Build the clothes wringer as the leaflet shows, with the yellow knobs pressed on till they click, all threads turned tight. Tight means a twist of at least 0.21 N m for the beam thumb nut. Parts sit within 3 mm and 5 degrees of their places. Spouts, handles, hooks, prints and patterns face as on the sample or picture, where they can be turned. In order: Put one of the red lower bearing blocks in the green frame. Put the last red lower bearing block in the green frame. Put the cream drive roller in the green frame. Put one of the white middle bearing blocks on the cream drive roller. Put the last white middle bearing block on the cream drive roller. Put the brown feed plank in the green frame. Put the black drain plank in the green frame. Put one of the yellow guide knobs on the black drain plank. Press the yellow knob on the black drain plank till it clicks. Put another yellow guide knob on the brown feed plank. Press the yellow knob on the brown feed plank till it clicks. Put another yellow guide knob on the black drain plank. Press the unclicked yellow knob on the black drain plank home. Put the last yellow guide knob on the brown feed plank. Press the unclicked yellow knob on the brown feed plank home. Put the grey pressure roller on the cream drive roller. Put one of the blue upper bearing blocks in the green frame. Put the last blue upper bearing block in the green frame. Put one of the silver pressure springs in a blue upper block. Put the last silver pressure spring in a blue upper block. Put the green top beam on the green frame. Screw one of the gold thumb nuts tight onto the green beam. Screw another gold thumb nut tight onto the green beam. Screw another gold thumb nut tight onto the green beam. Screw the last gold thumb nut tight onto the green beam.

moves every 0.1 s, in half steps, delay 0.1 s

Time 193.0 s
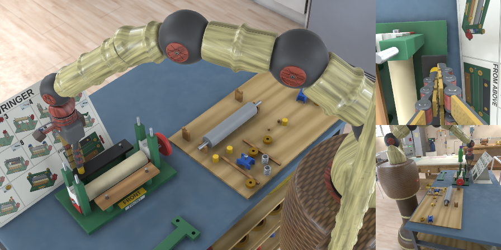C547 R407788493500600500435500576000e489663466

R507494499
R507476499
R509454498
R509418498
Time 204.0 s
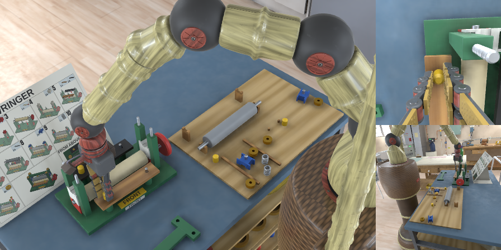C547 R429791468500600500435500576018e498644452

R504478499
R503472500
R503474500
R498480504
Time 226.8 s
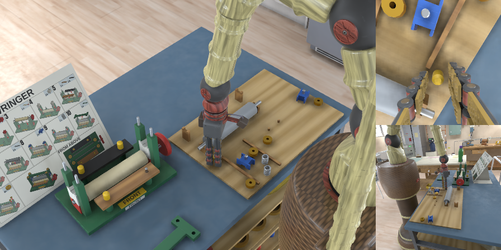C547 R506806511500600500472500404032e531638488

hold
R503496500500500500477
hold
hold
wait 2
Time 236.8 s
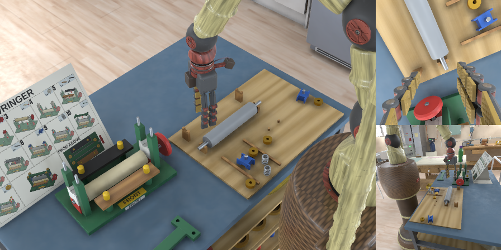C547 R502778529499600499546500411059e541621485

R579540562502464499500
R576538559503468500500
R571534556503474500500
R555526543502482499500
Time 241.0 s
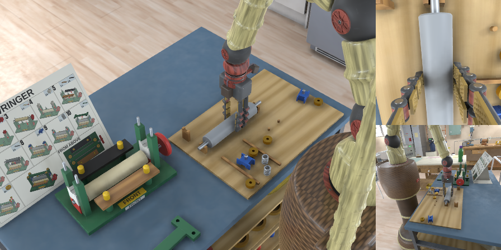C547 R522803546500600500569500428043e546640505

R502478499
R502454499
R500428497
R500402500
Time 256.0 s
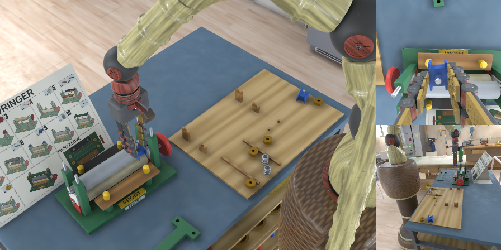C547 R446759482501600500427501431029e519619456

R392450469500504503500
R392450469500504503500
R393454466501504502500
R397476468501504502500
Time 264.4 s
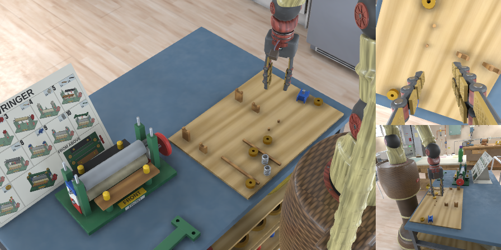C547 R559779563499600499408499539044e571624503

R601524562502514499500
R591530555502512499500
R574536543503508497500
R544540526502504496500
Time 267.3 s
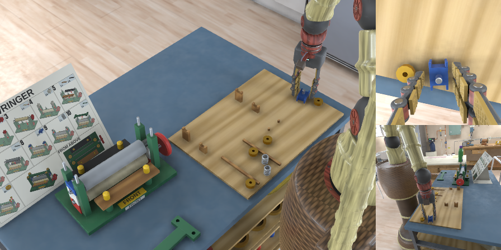C547 R583804578500600500412500548044e586646522

hold
hold
hold
R501496494
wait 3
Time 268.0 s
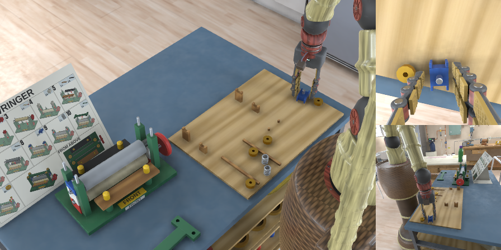C547 R584804578500600500412500548044e586646522

R500496497500500500477
hold
hold
hold
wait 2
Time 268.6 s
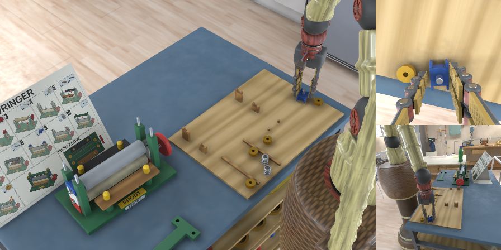C547 R584804578500600500412500548031e586646522

hold
hold
hold
hold
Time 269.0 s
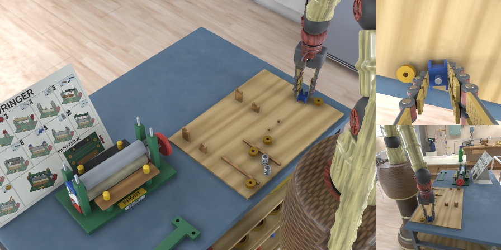C547 R584804578500600500412500548029e586646522

R499488498
R497474497
R488456492
R469442481500498500500
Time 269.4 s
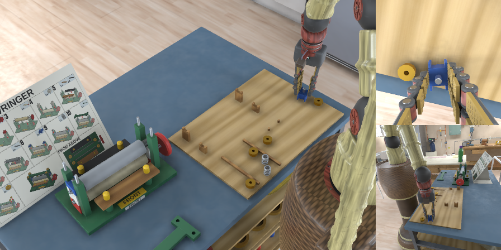C547 R583801578500600500412500548029e586645521

R444434468500492500500
R418438456500484500500
R402446448500478500500
R395452443498474501500
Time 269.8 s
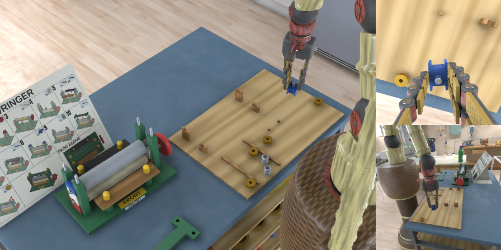C547 R570788571500600501409500541029e579634513

R394454442498472501500
R394456442498470501500
R394454442498468501500
R392454443498466501500
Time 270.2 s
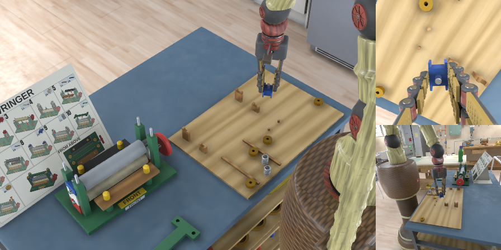C547 R544778558501600501402500518029e564623500

R392454443498464501500
R392456443498462501500
R392456443498462501500
R392456443497462503500
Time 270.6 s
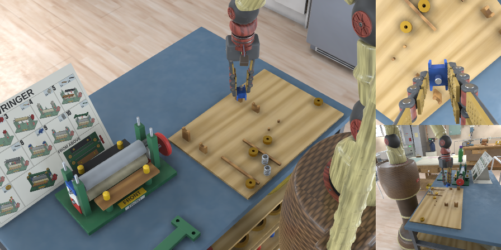C547 R524770547501600501400501494029e556618492

R392454443497464503500
R392454443498464501500
R392454443498464501500
R394454444498466501500
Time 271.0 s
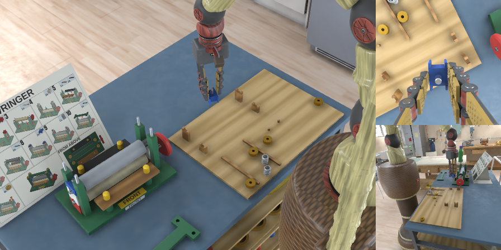C547 R501761535501600500405501468029e547614482

R394456445498466501500
R394456445498468501500
R394456445497472503500
R395458446497476503500
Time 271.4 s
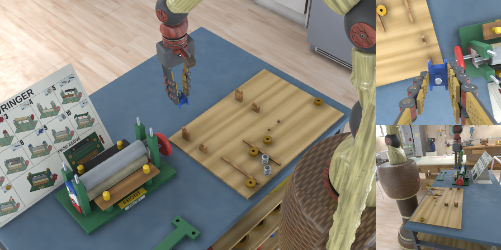C547 R478752523501600500415501447029e539612474

R399478448498478501500
R407514452498484501500
R433552464500490503500
R469574484
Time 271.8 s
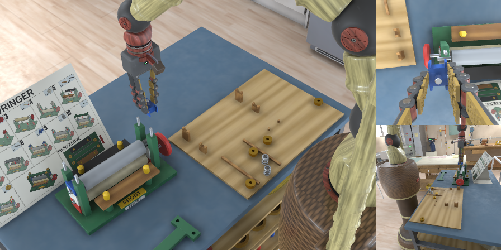C547 R456753512501600500424501435029e526618470

R497572497
R507554502
R507530502
hold
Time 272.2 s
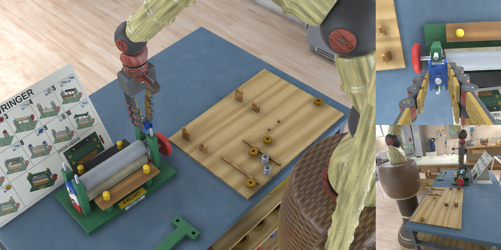C547 R455765511500600499424500435029e522623472

hold
hold
R503498500
hold
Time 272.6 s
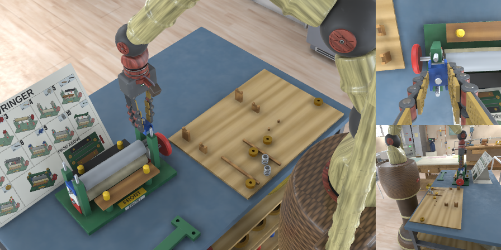C547 R455766511500600500424500435029e521624472

R505498503
R507498505
hold
hold
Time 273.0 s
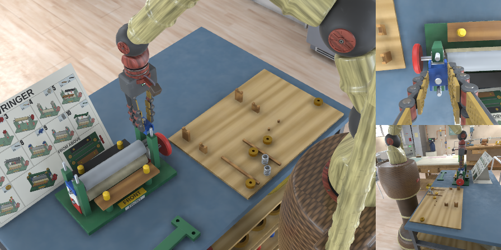C547 R455766512500600500424500435029e521625472

hold
R503502497
R503506497
R504508499
R503506500
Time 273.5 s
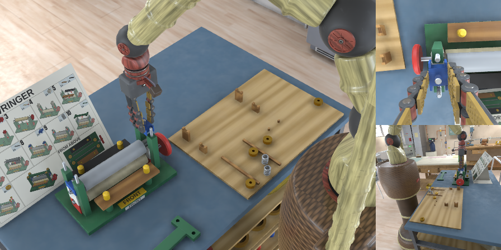C547 R455768512500600500424500435029e521625473

R503504500
R503504500
hold
hold
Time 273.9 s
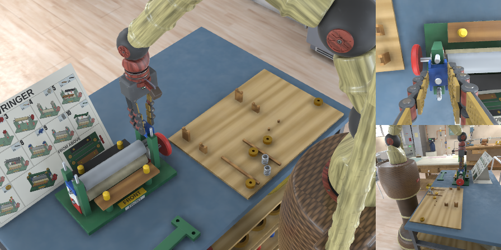C547 R455769512500600500424500435029e520626473

hold
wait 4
R503494497
hold
hold
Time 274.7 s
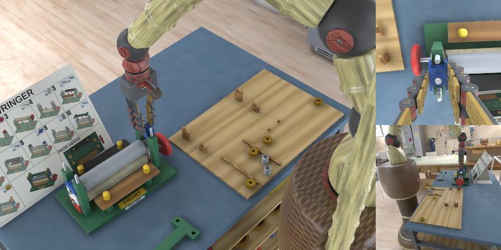C547 R455769512500600500424500435029e520626473

hold
R503514500
R504530502
R504540502
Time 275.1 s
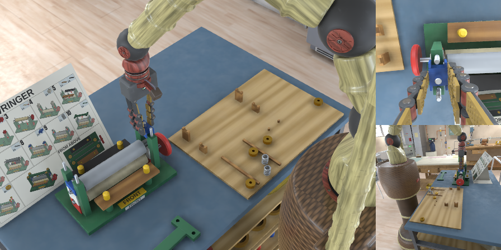C547 R455770511500600500424500435029e520627473

R503538500
R504528499
R504516499
R504506499
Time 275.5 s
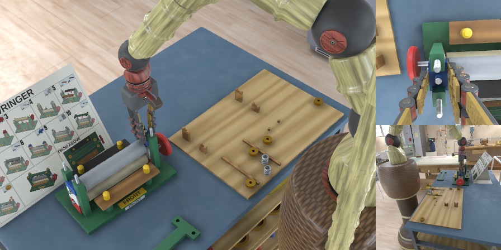C547 R455779512500600500424500435029e516632475

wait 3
R503496500500500500510
R503496500500500500507
hold
hold
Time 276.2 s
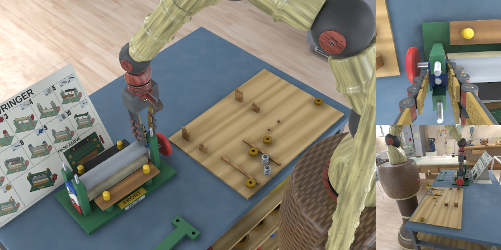C547 R455780512500600500424500435029e516633475

hold
hold
R503488500
R503474500
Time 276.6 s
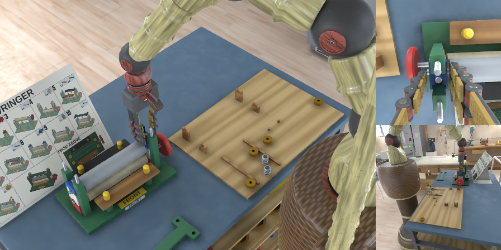C547 R455780512500600500424500435036e516633475

R503452500
R504430499
R509410498
R513396497
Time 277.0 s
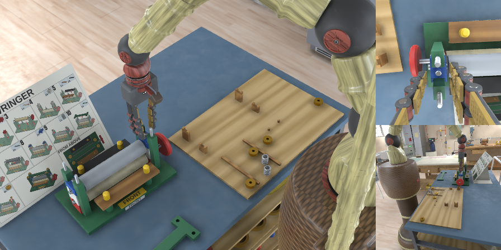C547 R456769512500600500424500435036e522624472

R536418494
R572466488
R598512485499498498500
R603534484
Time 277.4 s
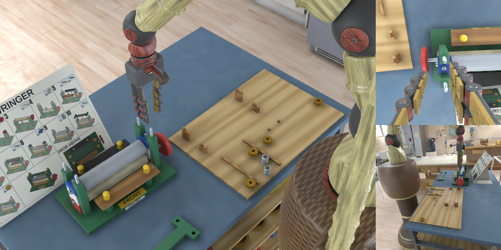C547 R463756510500600500424500435036e530616469

R601542485
R600544484
R601542482500498500500
R601542482
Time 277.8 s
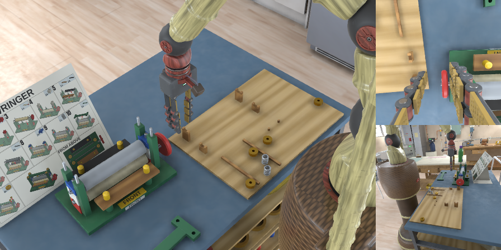C547 R484765507500600500425499434036e537614469

R601542482502496499500
R600544484
R600544484
R600544484499498498500
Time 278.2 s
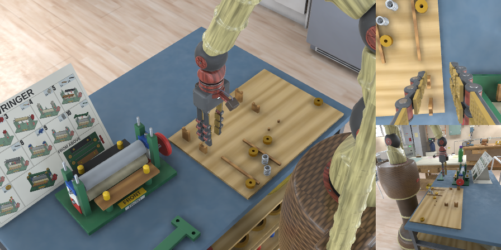C547 R505775504499600500426500433036e544614471

R600544484
R600542484500498500500
R597542483
R593540482502498499500
